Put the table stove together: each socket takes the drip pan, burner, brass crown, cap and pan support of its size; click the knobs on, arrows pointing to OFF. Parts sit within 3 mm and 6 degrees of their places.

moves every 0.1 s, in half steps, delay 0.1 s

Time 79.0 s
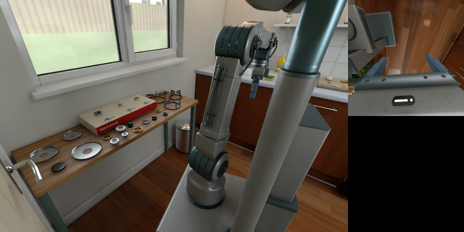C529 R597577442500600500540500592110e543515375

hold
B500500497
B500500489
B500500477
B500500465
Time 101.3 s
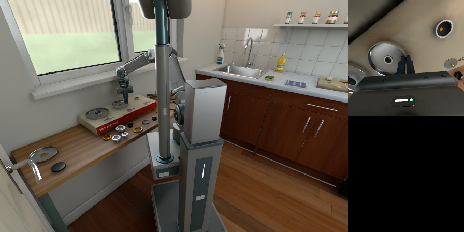C529 R414634536500600500590500543003e491542514

R500510500500500500513
hold
hold
hold
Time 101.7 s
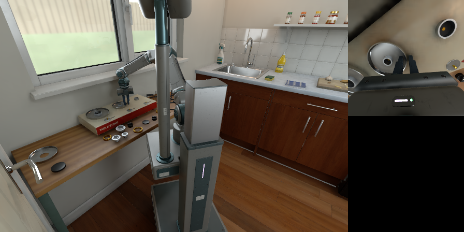C529 R414635536500600500590500543016e491542514

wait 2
R500482498
R496466492
R481458469500498500500
R462462442500496500503e483488479
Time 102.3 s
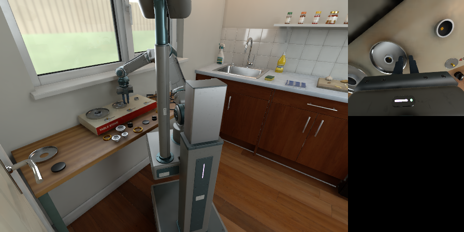C529 R413631535500600500590500543016e490540511

R447478418500494500500e469494479
R440492402500494500500e455500474
R434500395500492500500
R434500395500492500500
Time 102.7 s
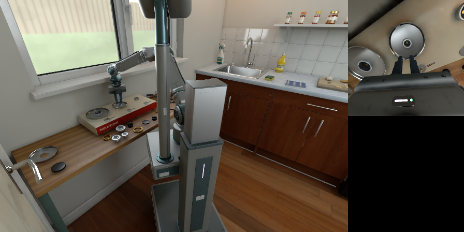C529 R401627516500600500588500547019e482540506

R436500395500494500500
R436500395500494500500
R434502395498492500500
R434502395498492500500e437524469
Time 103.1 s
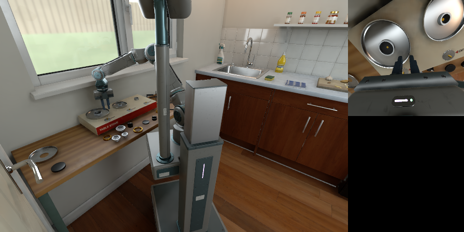C529 R387627494500600500586500551019e468542498

R436502395500492502500e435528465
R436506397500492502500e434530457
R436514397500494500500e432536453
R438524399500494500500
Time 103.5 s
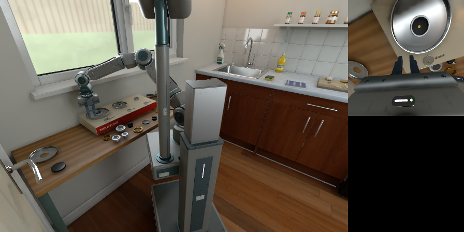C529 R375628474500600500583500556019e457547492

R438532399500492500500
R440534400500492500500
R440536402500494502500
R440536404500494502500
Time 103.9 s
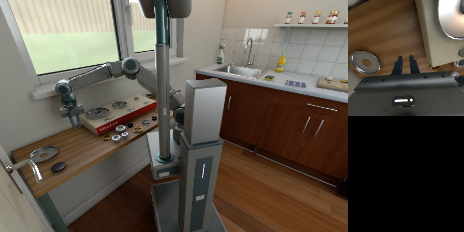C529 R359635449501600500579499561019e438561475

R444534408500494502500
R449532418500494500500
R464522441
R479514465500498502500
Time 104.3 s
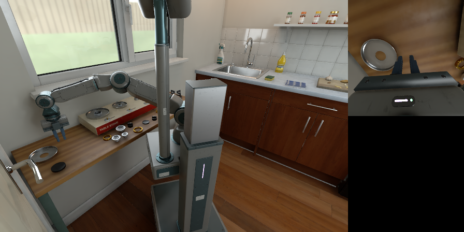C529 R347642430501600500577500564019e428575458

R491504486500498502500
hold
hold
hold
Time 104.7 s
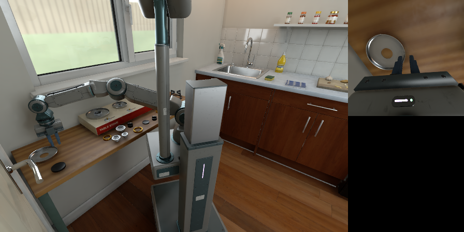C529 R345643427500600500576500565019e428577456

hold
hold
R496514500
R494528502
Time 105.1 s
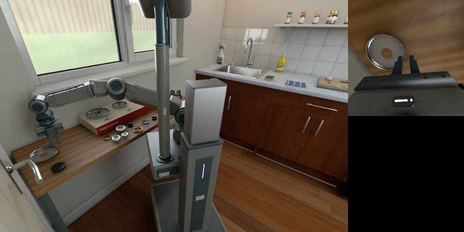C529 R345644427500600500576500565019e427577456

R494536502e492524504
R496534502e494522504
R498526502e496514502
R500518500e498508502
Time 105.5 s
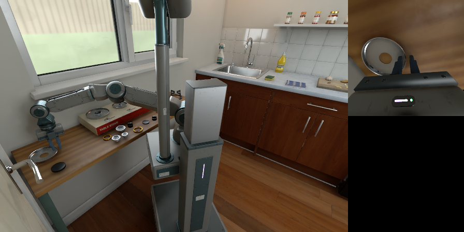C529 R344651427500600500576500565019e426582456

hold
hold
hold
R502500500500500500481
hold
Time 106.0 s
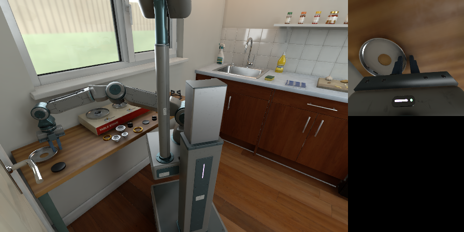C529 R344652427500600500576500565019e426582457

hold
hold
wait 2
R502482504
R508462512
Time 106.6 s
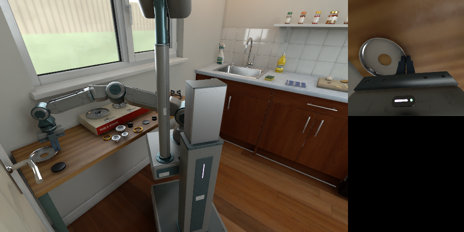C529 R344652427500600500576500565003e426581457

R527448537500502500500
R546444564500504500500
R557448584500504502500
R564456591500506500500e561424586
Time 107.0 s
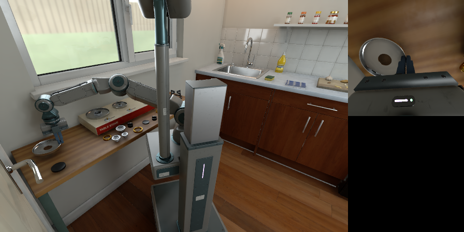C529 R351641438500600500577500563003e434566469

R566460593498506498500e565434581
R566460595498506500500e569438571
R566460595500504500500e572442563
R568462595500504498500e574448555
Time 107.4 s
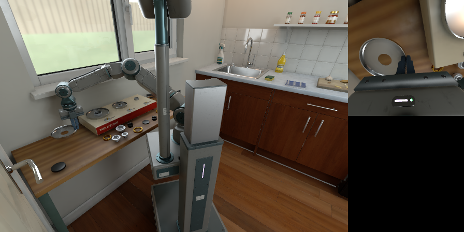C529 R366633458499600500580501560003e449552485

R568470597500506500500e574452551
R570478599500506500500
R570486599500506500500
R570494599500506500500
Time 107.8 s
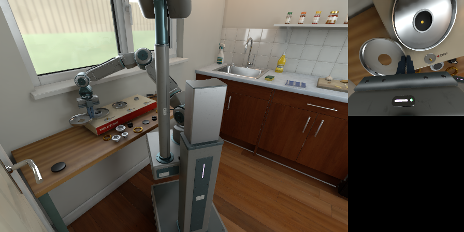C529 R381627479500600500582500557003e465542496

R570498601500506500500
R570498601500506498500e567484535
R570500601500506498500e565488535
R570500601500506500500
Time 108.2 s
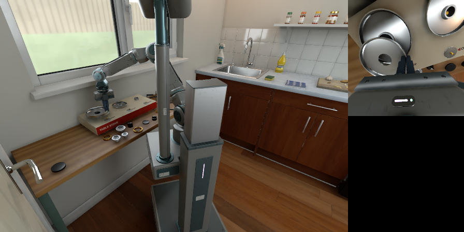C529 R396627501500600500585500553003e480538503

R572498599500506500500
R572498599500506500500
R570500601500506500500
R570502601500506500500e553504526
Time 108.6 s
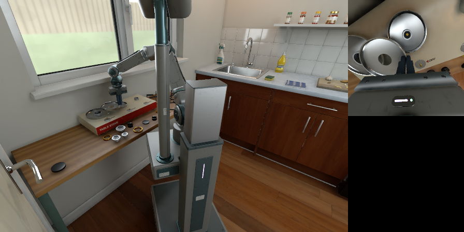C529 R410627520500600500587500549003e490536506

R572500601500506500500e551508526
R572500599500506500500e547508524
R570500599500506500500e543510524
R570500599502506500500e541514526
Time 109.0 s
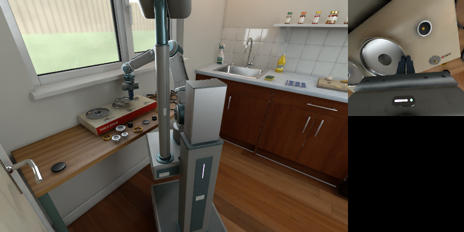C529 R427627544500600499589501545003e503538513

R568500595502506500500
R561502582500504500500
R542502560
R525502537500502498500
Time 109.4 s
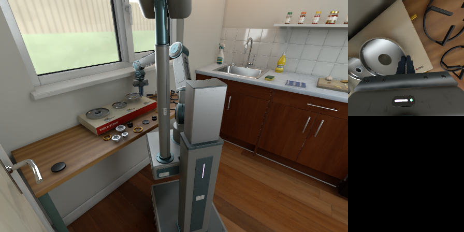C529 R441628563500600499591501542003e510542518

R511498516
hold
hold
R500500498
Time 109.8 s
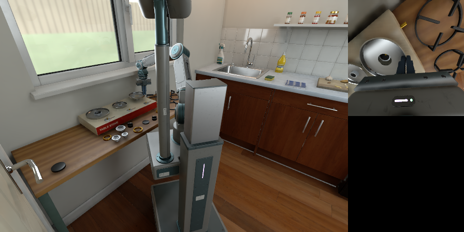C529 R443628567501600499591500541003e510542519

R498502498500500502500
R494506500
R492514502
R492516502
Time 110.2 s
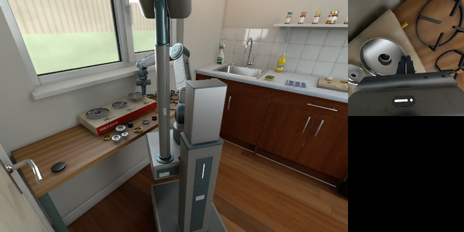C529 R442629567500600499591500541003e510543519

R494512500
R496510500
R498512500
R500516500
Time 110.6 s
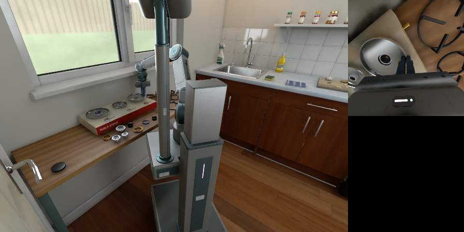C529 R441632567500600499591500541003e509544520

R500516500
R500514500
R500510500500500500513
hold
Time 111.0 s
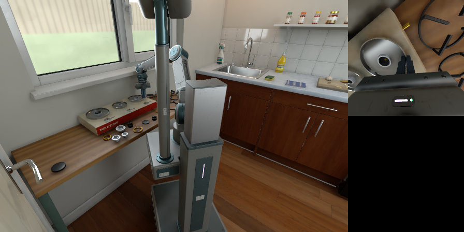C529 R441635567500600499591500541011e508545521

R500502498
hold
hold
hold
R500478498
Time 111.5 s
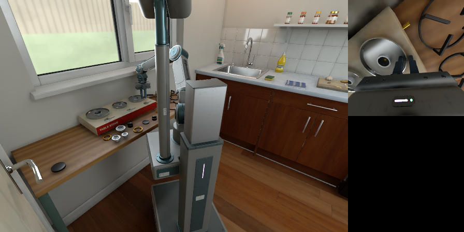C529 R441635567500600499591500541016e508545521

R498460490500498500500
R496454460502494500500e511468470
R493462428504490502536e516456457
R488478399506486502500e512448444
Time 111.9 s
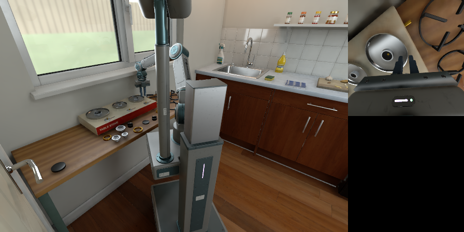C529 R440628561499600500590500544016e510538515

R485492381504484502500e506450438
R483500373504482502500e503452434
R485500371504480504500e501456432
R483500369504480504500e499458432
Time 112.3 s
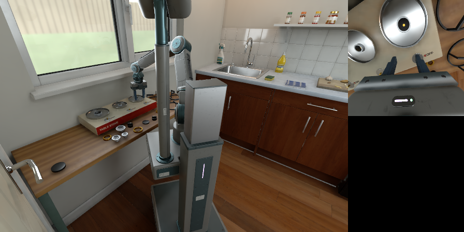C529 R437627535497600504584500555052e511528500

R483500371504482504500e495464432
R483506371504482504500e491468434
R485512371504482504500e486474439
R485522373504482504500
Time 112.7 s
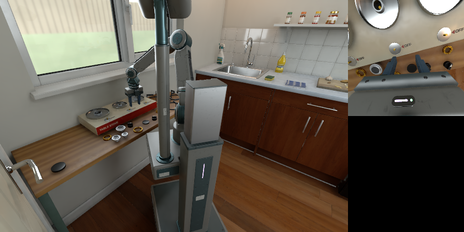C529 R434627511494600507576500565052e510522489

R483530375502482504500
R483532375502482504500
R485532375502482504500
R487532381502484504500e461502478
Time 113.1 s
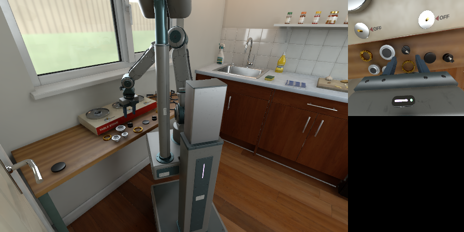C529 R431634480490599510566500576052e502518476

R488530393502486504500e456506488
R491524422502488504500
R494514450500492502500
R497506478
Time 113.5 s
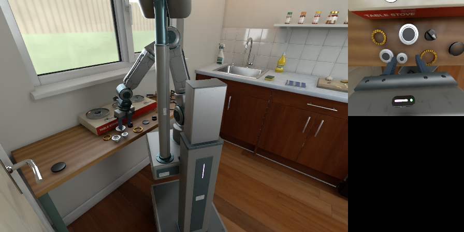C529 R429640460486598510558500582052e494519474

hold
hold
hold
R500500500500492500500
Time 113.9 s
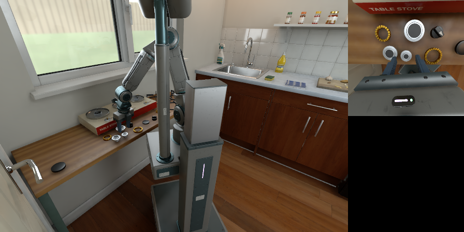C529 R428640459486598510557500582052e494519474

R500500500500480500500
R500500500500464500500
R500500500500450502500
R500502500500440502500
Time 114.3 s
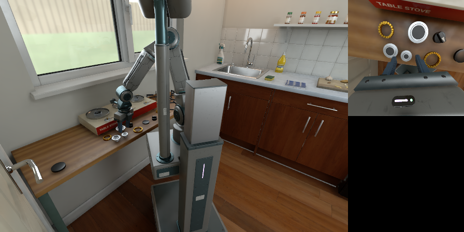C529 R428640458484598506535500594052e495520478

R500502500502438500500e508518556
R500500502502444500500
R500500502500452500500
R502500500500464500500
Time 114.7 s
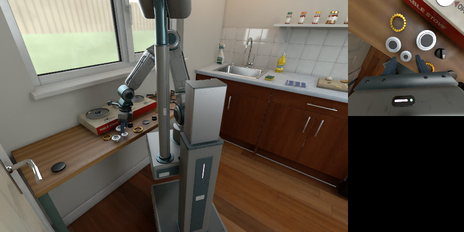C529 R428641458483598499493500600052e496524489

R500500500500478500500
R500500498500490500500
hold
hold
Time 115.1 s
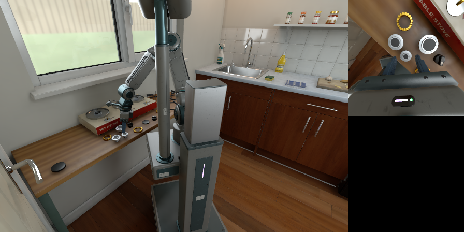C529 R428641458483599497482500598052e496526493

R500516500
R500534500
R500542498
R500540498
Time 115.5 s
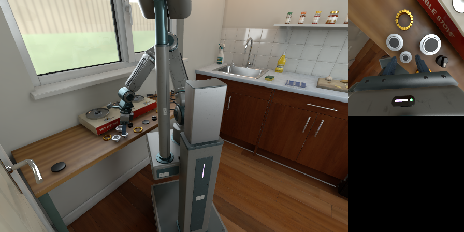C529 R428647458483599497482500598052e492527492

R500530500
R500518500
R502508500
hold
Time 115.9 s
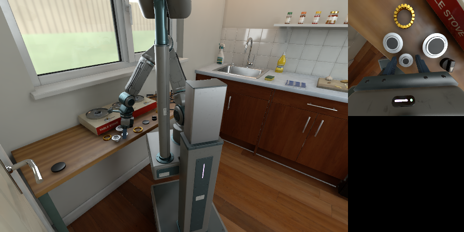C529 R428651458483598497482500598052e488528491

R500500500
R500500500500500500476
hold
hold
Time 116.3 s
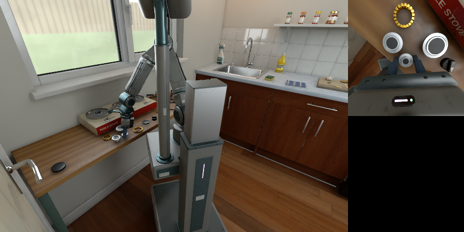C529 R428651458483598497482500598036e487528491

hold
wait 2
R500480502e516496507
R498458510500502500500e536492509
R489438536500510500500e553490514
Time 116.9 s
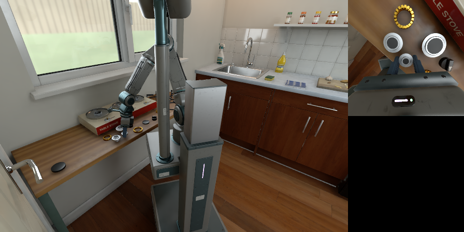C529 R428647459483599497483500599036e491527492

R475428563500520500500e561494518
R468432589500528500500e553500522
R464442605500532500500e537504521
R462454613500534500500e519508523
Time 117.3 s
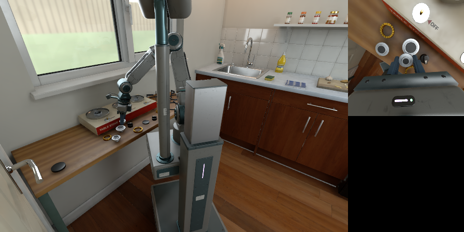C529 R422633476483599500502500600036e502527497

R459464614500534500500e505512524
R459474616500536500500e493516526
R459482618502536500500e485522529
R459488618502536500500
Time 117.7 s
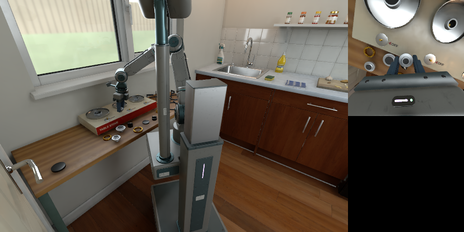C529 R413626501484599504528501596036e501531503

R459488618502536500500
R462490611500536500500
R466490599500532502500e473530529
R475492573502522502500e479524523
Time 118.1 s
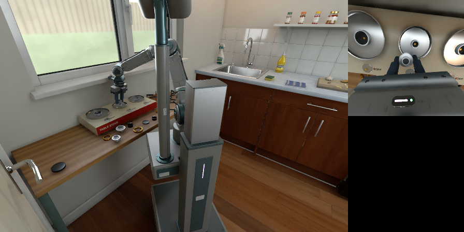C529 R404624525485599508552501586036e495537510

R486496543502514500500
R493498518
R498498506
hold
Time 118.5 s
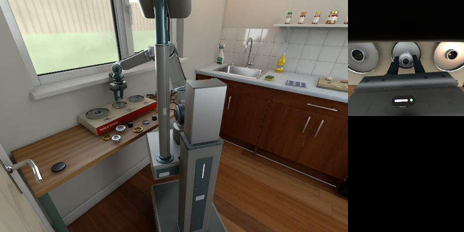C529 R402623531486598510557500582036e493539512

hold
R498512498
R498526498500500502500
R500530498
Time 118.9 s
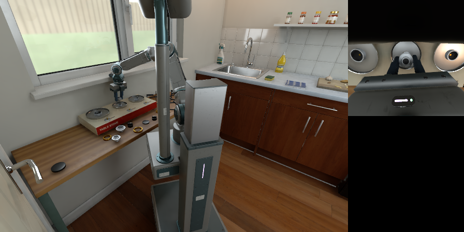C529 R402626531485598510557501582036e492540512

R502524500
R500522500
R500522500
R500518500
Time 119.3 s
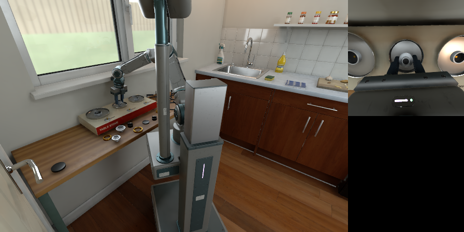C529 R402631531485598510557501582036e491541513

R500512500500500500514
R500508500
hold
hold
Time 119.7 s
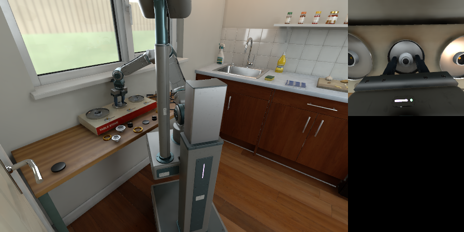C529 R402633531485598510557501582050e491542514

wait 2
R500482498
R502462496
R507446484500496500500e521482487
R509442466500490500524
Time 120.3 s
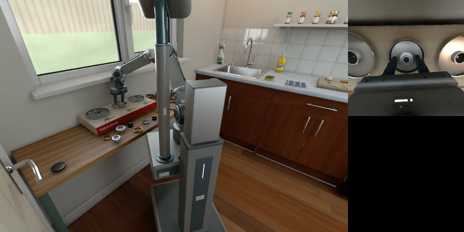C529 R402628530485598510557501582050e493539512

R519462433500482500500
R524486403500476500500
R528506389500472500500
R530516387500470500500e519474469
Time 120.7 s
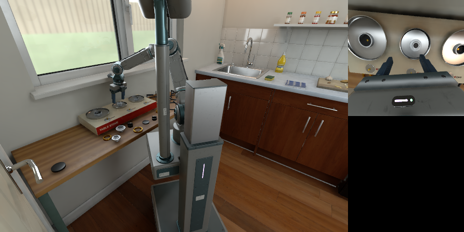C529 R407622514483598508544501590074e498532504

R531520385500470500500e515478473
R530520387500472500500e507480470
R530524387500472498500e501482472
R528530395500474498500
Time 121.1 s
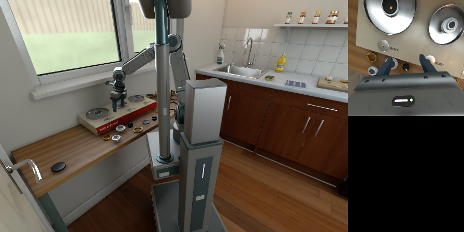C529 R414626489482598505524500597074e500527497

R519546423498480500500
R512560454498488500500
R507556480
R502538492
